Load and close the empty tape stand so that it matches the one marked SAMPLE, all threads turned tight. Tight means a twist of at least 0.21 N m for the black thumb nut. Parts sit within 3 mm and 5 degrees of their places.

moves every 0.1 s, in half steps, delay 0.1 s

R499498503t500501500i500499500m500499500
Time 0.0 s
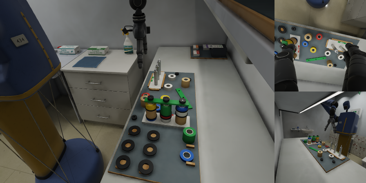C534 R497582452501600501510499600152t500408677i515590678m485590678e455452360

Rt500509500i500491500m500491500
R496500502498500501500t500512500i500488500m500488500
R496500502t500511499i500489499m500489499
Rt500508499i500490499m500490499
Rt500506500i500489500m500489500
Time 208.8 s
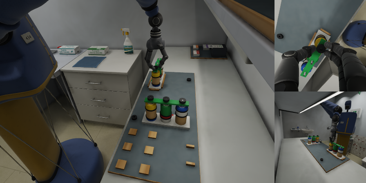C534 R519607477500600500404500471025t500475676i515522678m485523679e481469389

R497496503501398502500m500499499
R496496502501398502500e486470528
R496496502500396500500
R496496502502396499500e482466534
R496498502500396500500i500501500
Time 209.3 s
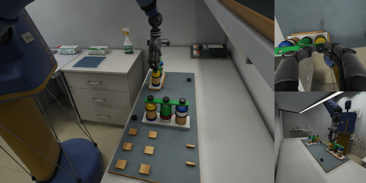C534 R518607478500600499478499402024t500475676i515521678m485522678e476457398

R496496502500394500500
R496498502501392502500
R497498499501392502500e477472538
R497498499500396500500
R496498500500402500500
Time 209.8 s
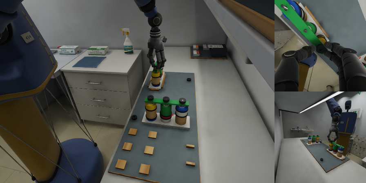C534 R518607477500600500569500428025t500474676i515521678m485522678e469448408

R497498497500416500500e497496512
R497498499500452500500
hold
R498498501t500502499
hold
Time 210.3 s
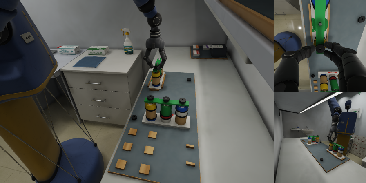C534 R518608477500600500595500469025t500474676i515521678m485522678e468446410

Rt500499500i500496500m500496500
Re511514491
R498498501500502500500i500496500m500496500
Ri500496500m500501500
R496498502500502500500t500504499i500498499m500497499
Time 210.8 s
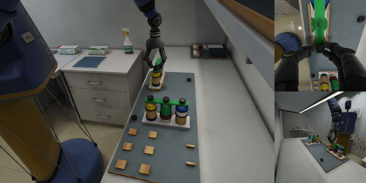C534 R518608477500600500595500468023t500473676i515518678m485519678e469447408

R495498504500506500500t500510498i500495498m500493498
R497498503500520500500t500511496i500493497m500491497
R497498503500556500500t500509497m500493497
R499498503500590500500t500509497i500492497m500492497
R499498503499606498500t500510497i500491497m500491497
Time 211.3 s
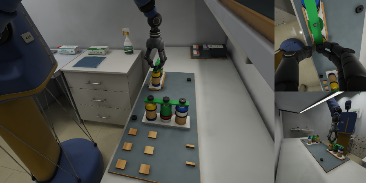C534 R518608477500600500575500434019t500476676i515517677m485518677e472451403

R500498504499608498500t500512495i500489496m500489496
R500498504500606500500t500514495i500488496m500488496
R500498504500604500500e523544472
R502498504499604498500
R502498504499604498500
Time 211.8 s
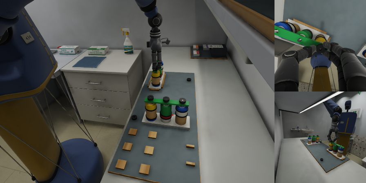C534 R518608477500600500497500400018t500477675i515517677m485518677e477460396

R502500504500602500500e522544475
R501498502500602500500
R501500502499602498500
R501500502499602498500e515540480
R503498501499602498500
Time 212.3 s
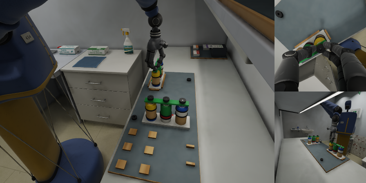C534 R518608477500600500412500453018t500477675i515517678m485518678e482471387

R503500501499604498500
R500500500499604498500e513542481
R500500500499602498500
R499500498499600498500
R499500498499600498500e511536484
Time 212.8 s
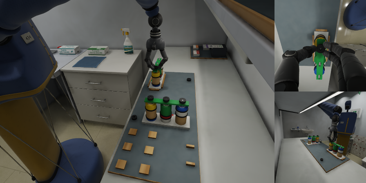C534 R518608477500600500411500545018t500477675i515518678m485518678e485482382

R499500498499598498500
R499500498500598500500
R497500499500598500500e509536490
R497500499497598499500
R497500499497598499500
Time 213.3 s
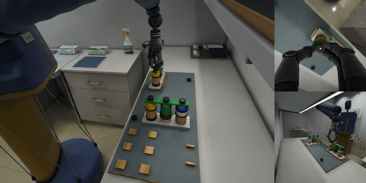C534 R518607477500600501472499596018t500477675i515518678m485518678e487488378

R496500500497598499500e507532495
R495502498497598499500
R496500500497600499500e506530493
R496500500500600500500
R494502501500598500500e505530498
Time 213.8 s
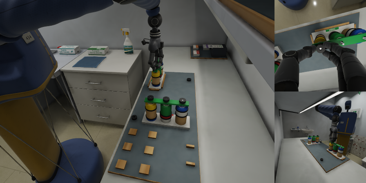C534 R518608477500600500567499575018t500477675i515518678m485518678e489498376

R494502501498598501500
R494500501497594499500
R494502501497562499500
R494502501498524501500
hold
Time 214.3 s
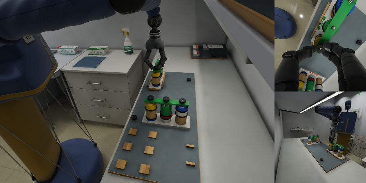C534 R518608477501600500598499520018t500477675i515518678m485518678e490502375

hold
Rt500507498i500493498m500493498e499488507
R494500501500496500500t500501500i500499500m500499500e497480503
R494500501500494500500t500499500i500501500m500501500e497480503
R496500500498486501500t500497500i500502500m500502500e497478508
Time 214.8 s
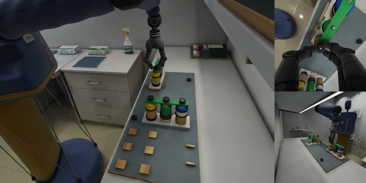C534 R518607477501600500598499521021t500476676i515520678m485520678e489498376

R497498499498454501500
R497496499501420502500m500501500e496476506
R497496499501404502500t500502500
R500496500500400500500m500501499
R498496501500400500500i500498499e494472511
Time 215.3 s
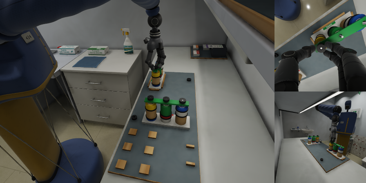C534 R518607476500600500570500572025t500475676i515523679m485521678e488493377

R498496501501402502500
R500496500500402500500i500497498
R501498502500402500500e494474511
R501498502500402500500
R499496503500404500500i500497499m500499501
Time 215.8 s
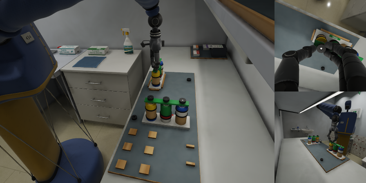C534 R519607476500600500476500597023t500476676i515522677m485522677e486483381

R499496503501410502500
R500496500500414500500
R501498502500410500500i500497500m500499500
R499498503500404500500
R499496503500400500500m500499499
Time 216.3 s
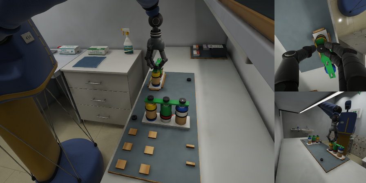C534 R519607477500600500411500546023t500476676i515522678m485521678e484477384

R499498503500398500500e490470522
R499498503500396500500
R499496503500396500500
R499496503500398500500e487468525
R499496503500398500500
